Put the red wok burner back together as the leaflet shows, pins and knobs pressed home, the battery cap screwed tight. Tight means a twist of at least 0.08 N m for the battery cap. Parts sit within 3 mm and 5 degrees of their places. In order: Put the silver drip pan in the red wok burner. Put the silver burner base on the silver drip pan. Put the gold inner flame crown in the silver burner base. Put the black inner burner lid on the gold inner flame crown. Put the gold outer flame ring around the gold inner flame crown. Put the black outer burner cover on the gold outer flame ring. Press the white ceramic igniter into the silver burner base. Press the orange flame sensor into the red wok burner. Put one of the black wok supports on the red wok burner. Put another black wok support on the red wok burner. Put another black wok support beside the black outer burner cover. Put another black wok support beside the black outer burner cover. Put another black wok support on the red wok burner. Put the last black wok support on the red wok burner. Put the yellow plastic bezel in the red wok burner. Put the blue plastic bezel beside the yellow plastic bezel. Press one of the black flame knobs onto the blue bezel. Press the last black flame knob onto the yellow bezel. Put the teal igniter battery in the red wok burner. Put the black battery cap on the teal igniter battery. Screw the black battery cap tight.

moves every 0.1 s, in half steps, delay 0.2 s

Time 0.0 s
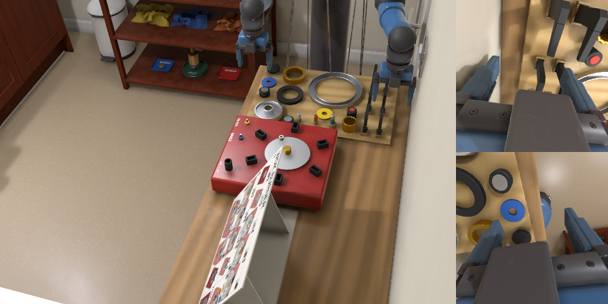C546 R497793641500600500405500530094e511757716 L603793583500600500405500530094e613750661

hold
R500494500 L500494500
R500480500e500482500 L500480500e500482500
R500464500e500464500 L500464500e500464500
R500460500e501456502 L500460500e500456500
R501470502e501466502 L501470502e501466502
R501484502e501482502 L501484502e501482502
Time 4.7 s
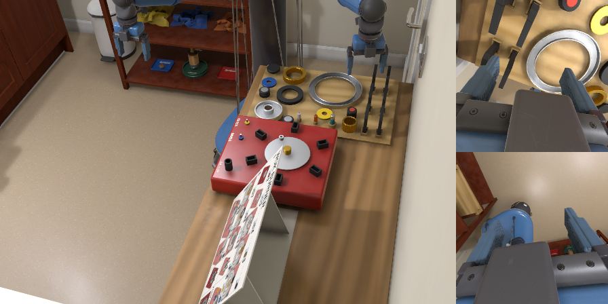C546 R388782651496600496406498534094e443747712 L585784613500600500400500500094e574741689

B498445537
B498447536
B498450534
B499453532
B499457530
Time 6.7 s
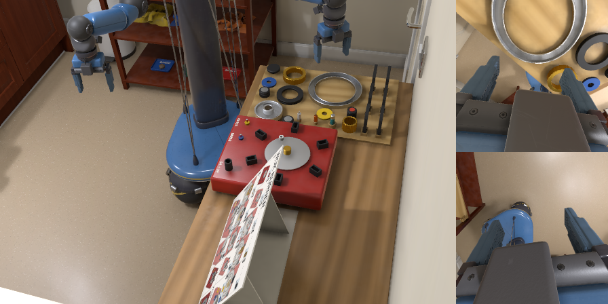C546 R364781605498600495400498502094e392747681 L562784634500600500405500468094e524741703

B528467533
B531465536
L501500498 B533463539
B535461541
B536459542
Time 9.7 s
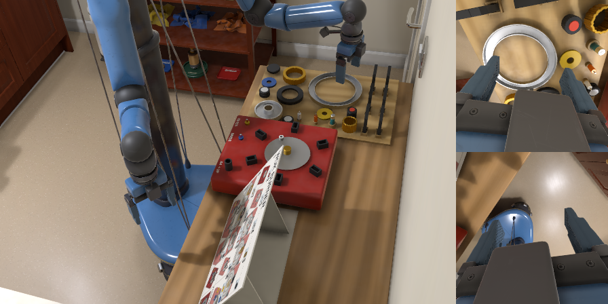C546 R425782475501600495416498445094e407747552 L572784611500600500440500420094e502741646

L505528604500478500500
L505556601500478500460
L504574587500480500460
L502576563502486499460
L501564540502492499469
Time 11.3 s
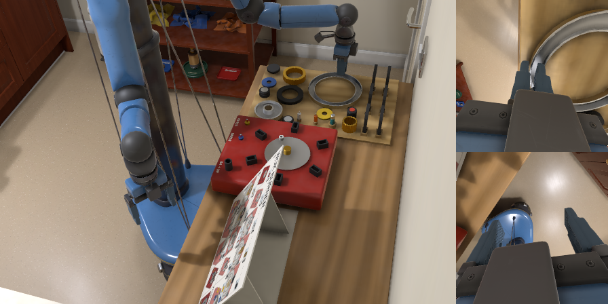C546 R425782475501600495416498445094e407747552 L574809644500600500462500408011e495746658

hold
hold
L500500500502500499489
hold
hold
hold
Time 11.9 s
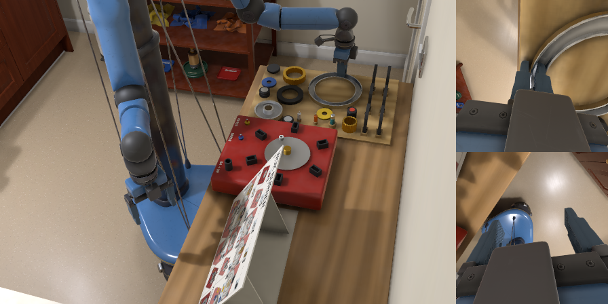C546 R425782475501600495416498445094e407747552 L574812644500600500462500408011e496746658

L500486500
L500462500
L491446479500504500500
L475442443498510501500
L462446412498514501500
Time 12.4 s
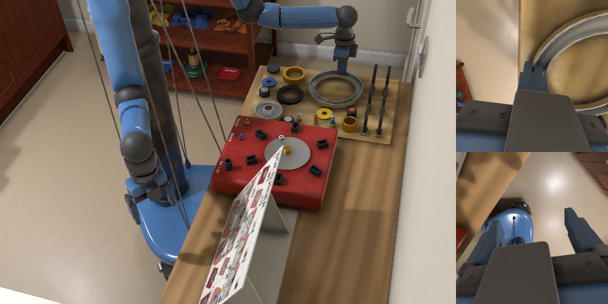C546 R425782475501600495416498445094e407747552 L574808644500600501461501408002e495746658

L454452393498516501500
L452456384498518501500
L452456384498518501500
L454458383498518501500
L452462384498520501500
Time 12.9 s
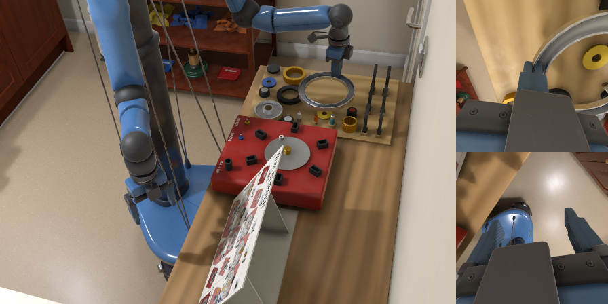C546 R424782475501600495416498445094e407747552 L564794620501600501450501414002e492746652

L452470380498520501500
L450480378498520501500
L449490377498520501500
L449496377498520501500
L452500377498520501500
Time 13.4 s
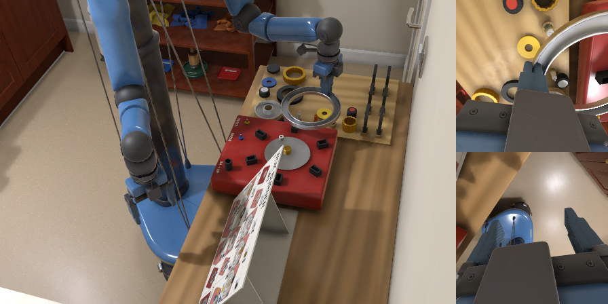C546 R425782475501600495416498445094e407747552 L551786588501600501435501424002e493743640

L452500377497520503500
L457512393497518503500
L467532421498512501500
L481536454497506500500
L493518482
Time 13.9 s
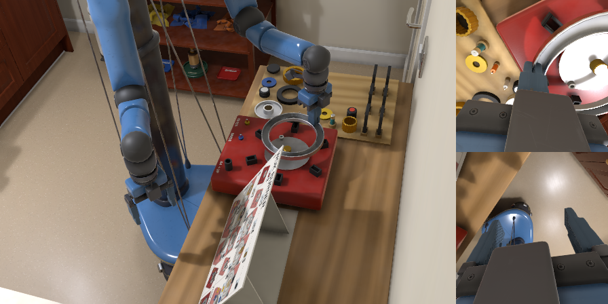C546 R425782475501600495416498445094e407747552 L538787555500600501422501438002e494735621

hold
hold
hold
hold
L498508504498502501500
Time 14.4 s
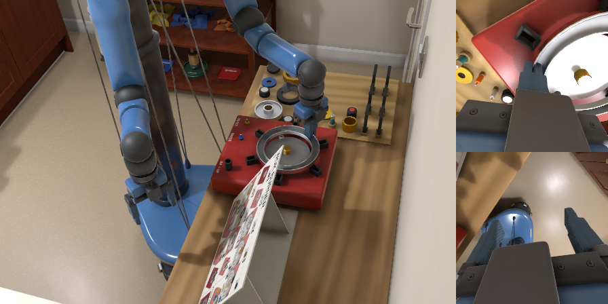C546 R425782475501600495416498445094e407747552 L535792549501600500420501440002e494733618

L496520508
L496528508497500503500
L498528504
L500516500
hold
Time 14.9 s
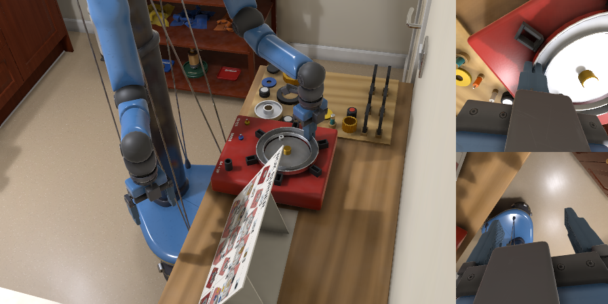C546 R425782475501600495416498445094e407747552 L535796551500600499420500440002e493734619

L500500500500500500500
hold
L498500501500500500510
L500500500500500500509
hold
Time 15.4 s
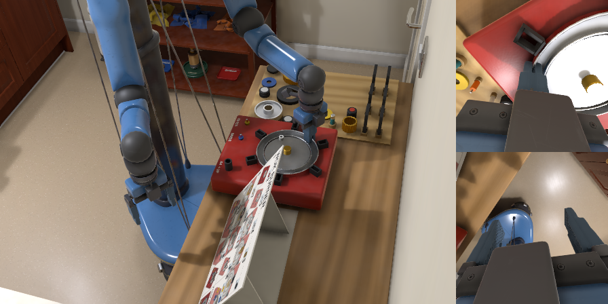C546 R425782475501600495416498445094e407747552 L535798551500600500420500440002e493734619

hold
hold
hold
L498494501
L497468505
L491444515
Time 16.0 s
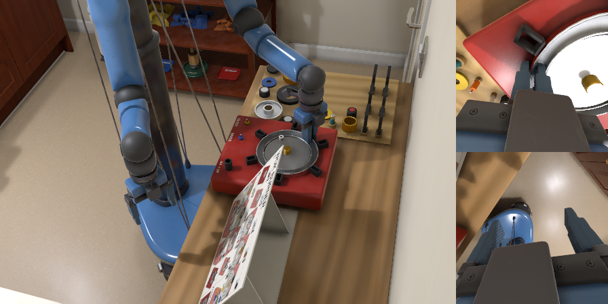C546 R425782475501600495416498445094e407747552 L535798551500600500420500440011e493734619

L472452548500502500500
L450472584500504500500
L438488602501506502500
L436496606501506502500
L439502606503506500500
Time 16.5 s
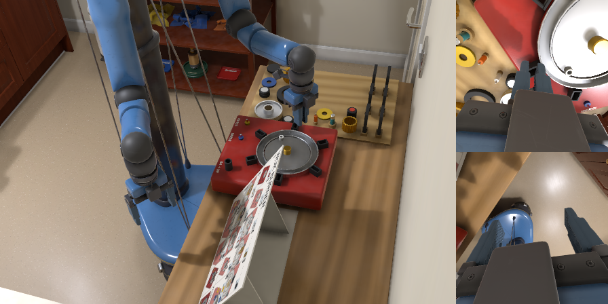C546 R425782475501600495416498445094e407747552 L527788563500600499419499442011e487741629

L438506604503506500500
L438518602501506502500
L443532595501506502500
L458546572
L472554545
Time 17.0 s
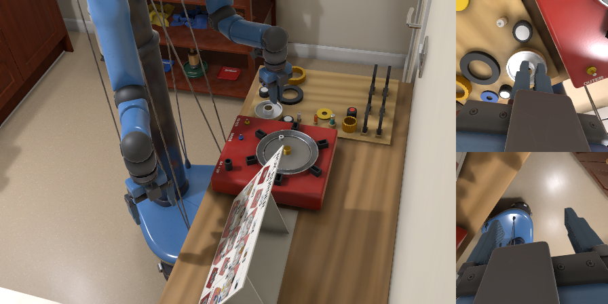C546 R425782475501600495416498445094e407747552 L510790591500600500415499447011e471750655

L486536521
L497512505
hold
hold
L500500500500502500537
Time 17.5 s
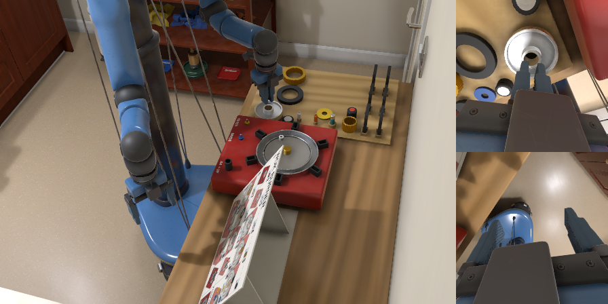C546 R425782475501600495416498445094e407747552 L505799600499600500415500447011e464751667

hold
hold
hold
hold
hold
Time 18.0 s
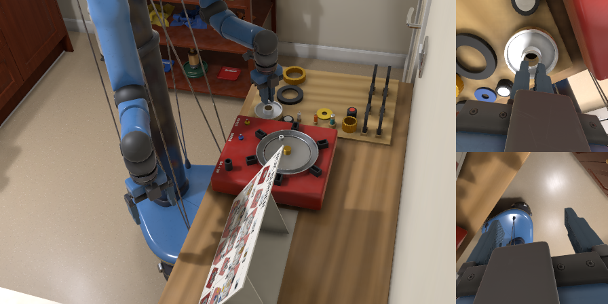C546 R425782475501600495416498445094e407747552 L505799600499600500414500448020e464751667

hold
hold
L500504500
L502524499
L504546499
L503550500
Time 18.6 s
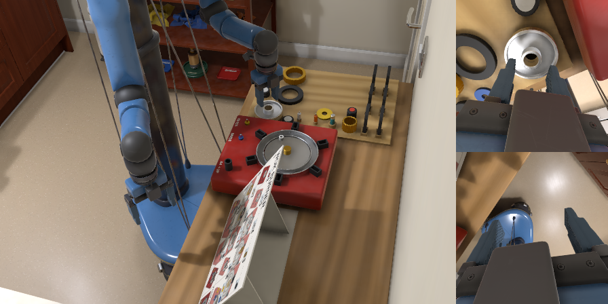C546 R425782475501600495416498445094e407747552 L505799600499600500414500448048e464751667

L500542500499500498500
L498522501
L498506501
hold
hold
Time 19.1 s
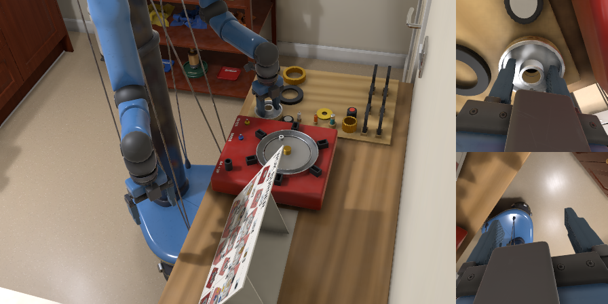C546 R425782475501600495416498445094e407747552 L506810599500600500414500448048e464751668

L500500500500500500460
L500500500500500500460
L500500500500500500460
L500498500500500500460
hold
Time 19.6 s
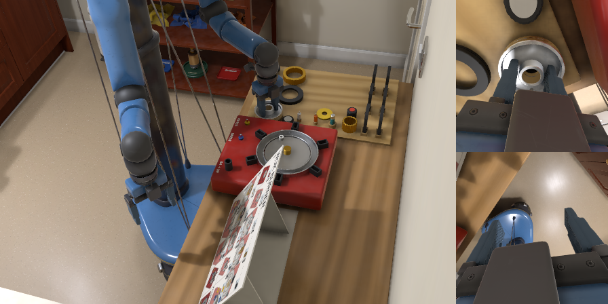C546 R425782475501600495416498445094e407747552 L506810599500600500414500448041e464751668

hold
L500480497
L501448489
L504418473500502500500
L507398461
L511400440499504498500
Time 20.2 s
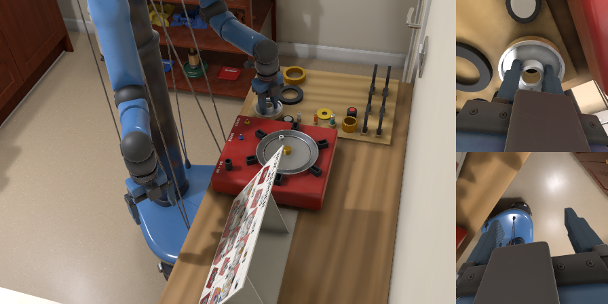C546 R425782475501600495416498445094e407747552 L506805598500600500414500448035e464751667

L516418415491506495500
L518446395491508495500
L519474387500510500500
L521490383505510503500
L520496381505508503500
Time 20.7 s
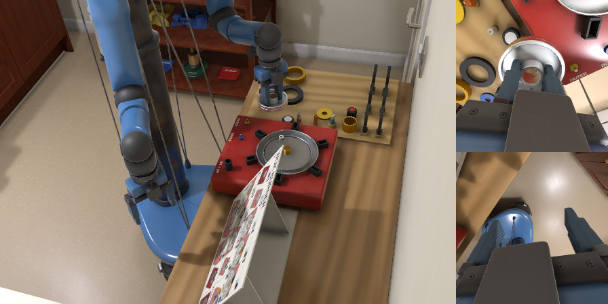C546 R425782475501600495416498445094e407747552 L509783579503600495412500452035e473749649

L520500381504508502500
L520500381503510500500
L518512398500508500500
L512532429497506500500
L507534464
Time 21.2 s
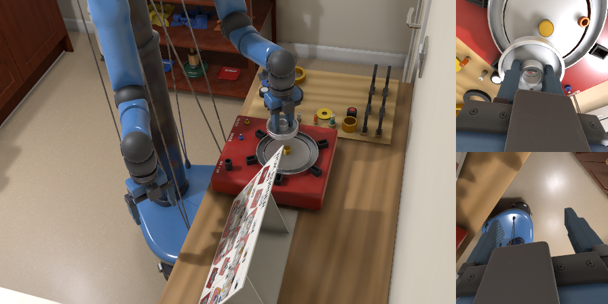C546 R425782475501600495416498445094e407747552 L515782547500600501408500460035e484737619

L504516489
L501504502
L500500503500500500500
hold
hold
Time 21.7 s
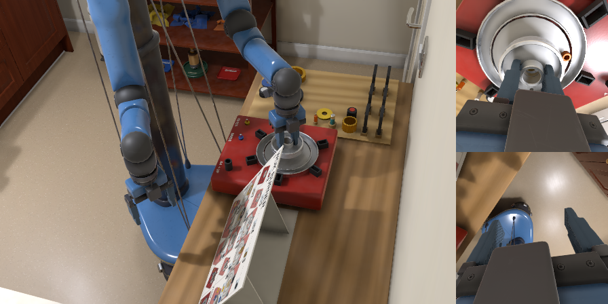C546 R425782475501600495416498445094e407747552 L517788536500600500407500463035e487731611

L500510500
L501522502
L500528503
L498528501
L500516500
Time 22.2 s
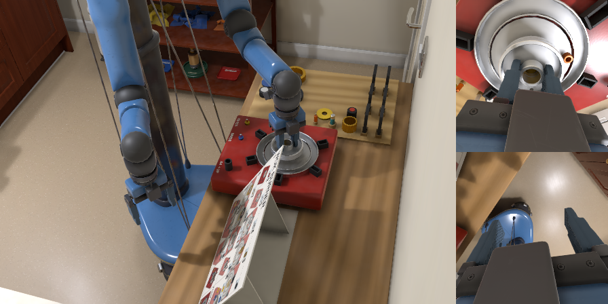C546 R425782475501600495416498445094e407747552 L517790536500600500407500463035e487730611

L500502500
hold
hold
L500502500500500500521
hold
hold
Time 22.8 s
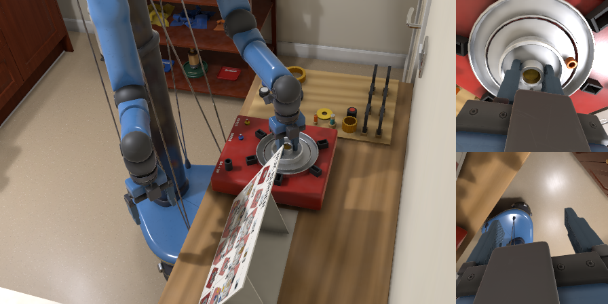C546 R425782475501600495416498445094e407747552 L517794537500600500407500463035e487730611

hold
hold
hold
L501482502
L504450505
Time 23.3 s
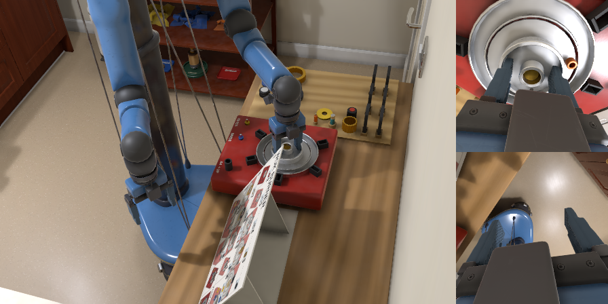C546 R425782475501600495416498445094e407747552 L517794537500600500407500463056e487730611

L530438522497498500500
L570456551496496498500
L598482573495496497500
L610498578492494496500
L610510578492494496500
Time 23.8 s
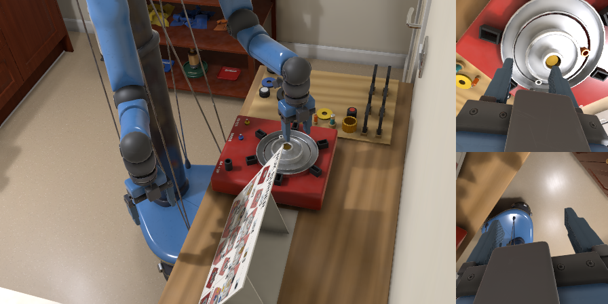C546 R424782475501600495416498445094e407747552 L527783544501600498408500461056e489733615

L607520578495494497500
L606528577495496497500
L602536575493496495500
L590542566493494495500
L573546552
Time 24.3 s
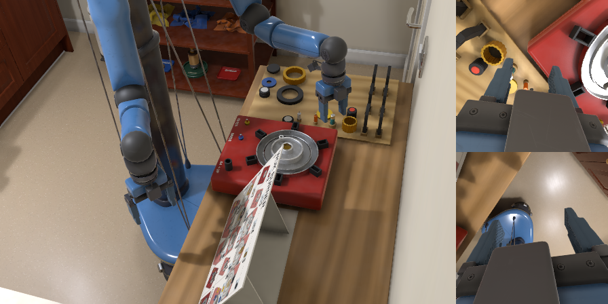C546 R425782475501600495416498445094e407747552 L557788565504599491410500457056e499736628

L548536533497498497500
L519516513
hold
L497498500
hold
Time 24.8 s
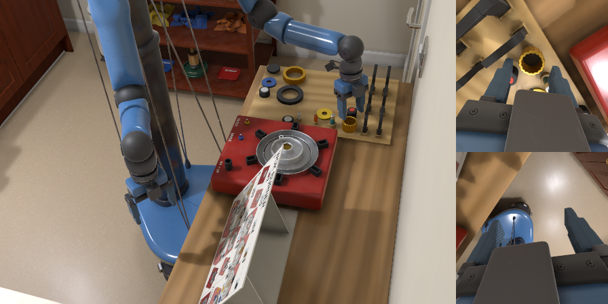C546 R425782475501600495416498445094e407747552 L570797575506599488411500455056e504736633

hold
hold
L501500502
hold
hold
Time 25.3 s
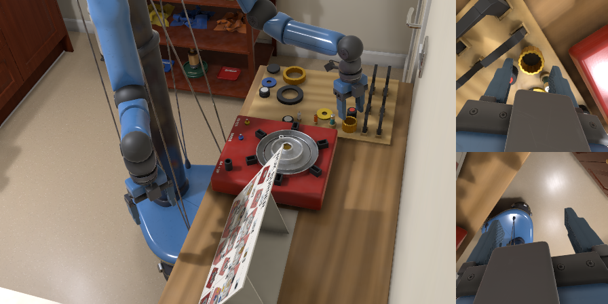C546 R425782475501600495416498445094e407747552 L570797575507599488411500455056e504736633

hold
L500500500500500500503
L500500500
L500514500
L500542500
L500556500
L500552500
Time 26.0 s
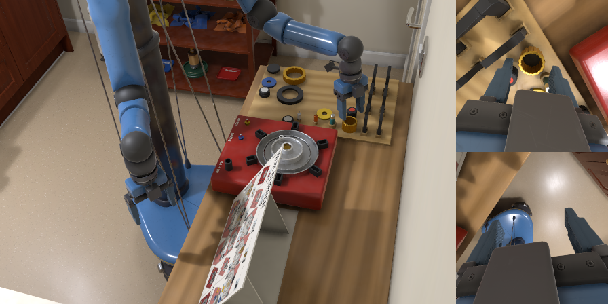C546 R425782475501600495416498445094e407747552 L570798575507599488411500454056e504736633

L500534500
L500514500
hold
hold
L500498500500500500460
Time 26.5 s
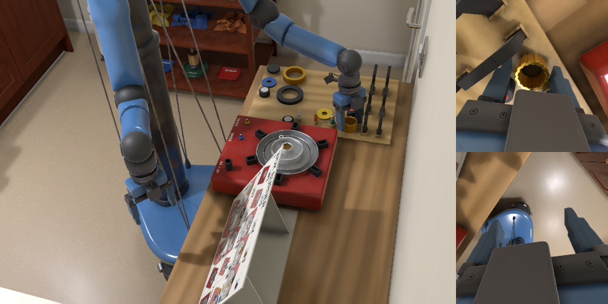C546 R425782475501600495416498445094e407747552 L570809575507599488411500455059e506735632

L500500500500500500460
L500500500500500500460
hold
L500500500500500500460
L500498500500500500490
L497494500500500500490
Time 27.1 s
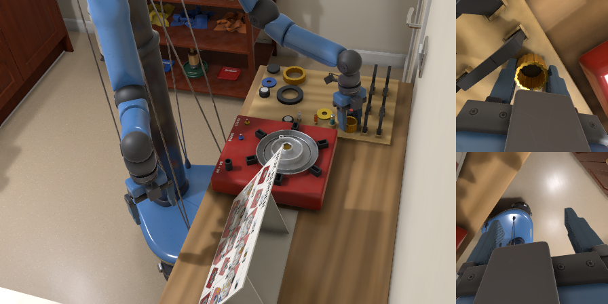C546 R425782475501600495416498445094e407747552 L570809575507599488411500455047e506735632

L488468492500500500490
L476438483
L462414472500502500500
L446404462
L434406453498504501500
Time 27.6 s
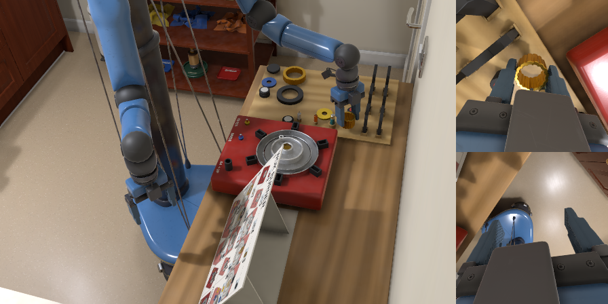C546 R425782475501600495416498445094e407747552 L568803573507599488411500454046e503736632

L424420448500504503500
L415442440501504502500
L409464432500504500500
L402482430500506500500
L401494428
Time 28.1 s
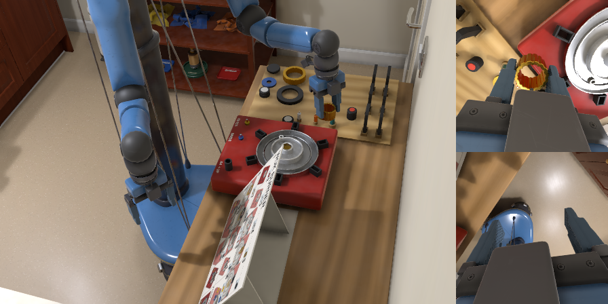C546 R425782475501600495416498445094e407747552 L547780558506599488409500458046e496738628

L399500430498504501500
L405504433498506501500
L427522448
L455536467
L481528487
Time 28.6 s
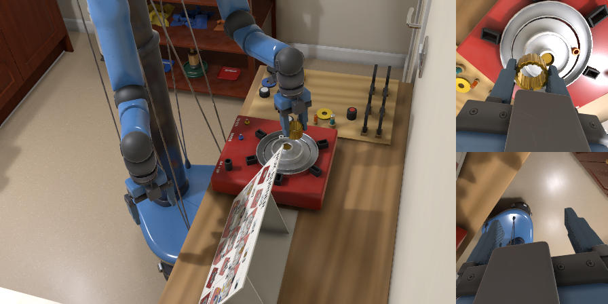C546 R424782475501600495416498445094e407747552 L521780539506599487407500462046e486737620

L496508498
hold
L501498502500502500500
hold
hold
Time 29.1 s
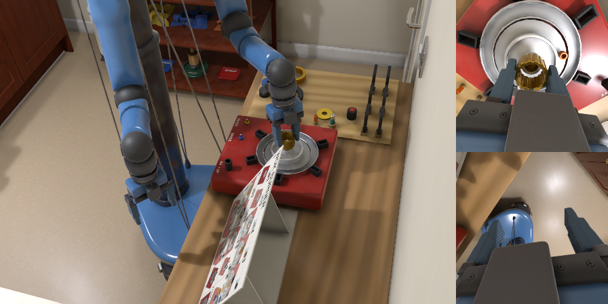C546 R425782475501600495416498445094e407747552 L517785537505599487407500462046e484736618

hold
hold
L500510500
L500522500
L498528501
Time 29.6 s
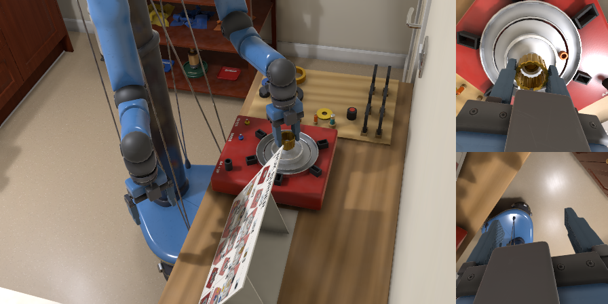C546 R425782475501600495416498445094e407747552 L517785536505599487407500463046e484736618

L498526501
L498514501
hold
L500500500
hold
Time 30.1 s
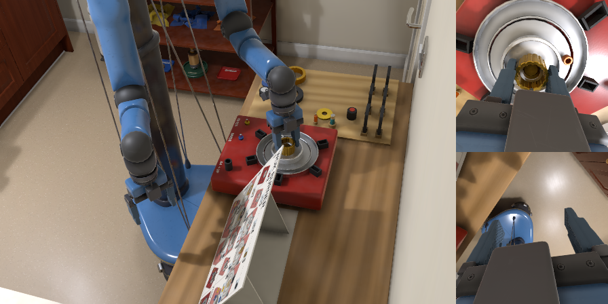C546 R425782475501600495416498445094e407747552 L517791536505599487407500463046e484736618

L500502500500500500515
hold
hold
hold
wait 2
L500494503
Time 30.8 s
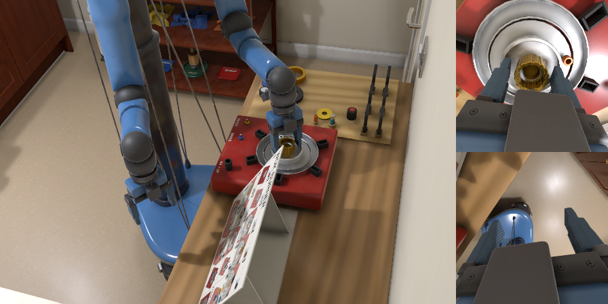C546 R425782475501600495416498445094e407747552 L517791536505599487407500463061e484736618

L500472503
L501446507
L501432533
L499432565498498501500
L498454597496498498500
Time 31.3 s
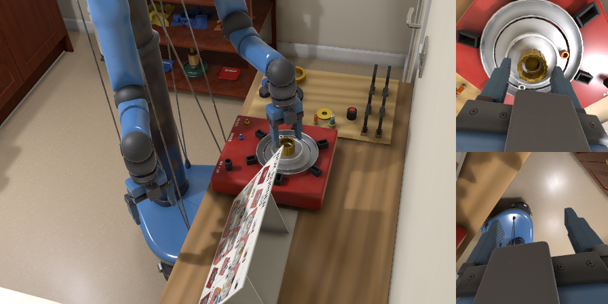C546 R425782475501600495416498445094e407747552 L517783538505599487407500463061e484736618

L498482618495500497500
L498496628493500495500
L499500627495498494500
L498502625497498493500
L498502625498498491500
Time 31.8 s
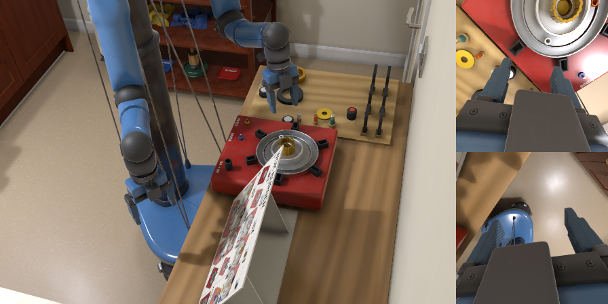C546 R425782475501600495416498445094e407747552 L516775567508598482408501462061e478747640

L501502625500498490500
L501502625500498490500
L499504629507498492500
L498508631515498496500
L496520629525498505500
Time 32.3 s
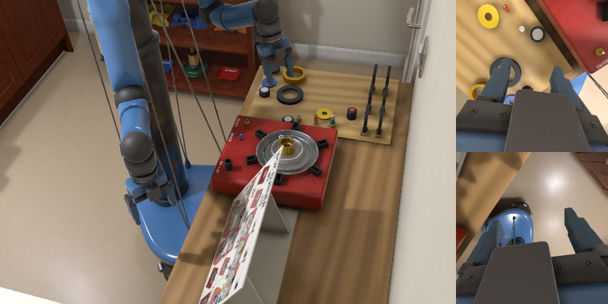C546 R425782475501600495416498445094e407747552 L516775601517597480409507460061e463751667

L495536627534498514500
L494550623534498516500
L493560619531498519500
L492566617526498523500
L490568611523498525500
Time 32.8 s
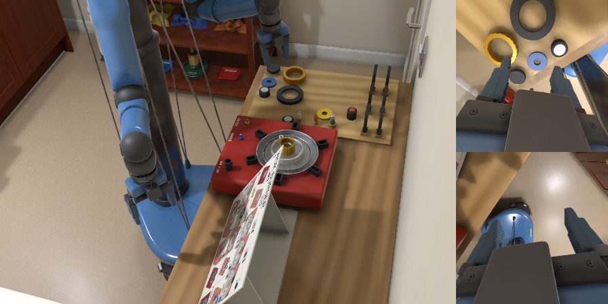C546 R425782475501600495416498445094e407747552 L515784635508600504408509461061e449748677

L492564589518498519500
L496558562510498510500
L498536532
hold
hold
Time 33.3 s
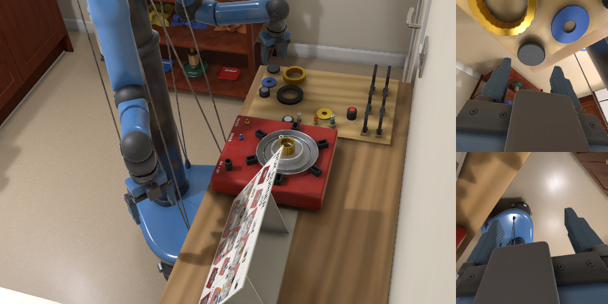C546 R425782475501600495416498445094e407747552 L513799657492598518408500460061e443747672

hold
L498522501503500510500
L497544503504500517500
L501548502501500504500
L504538499497500487500
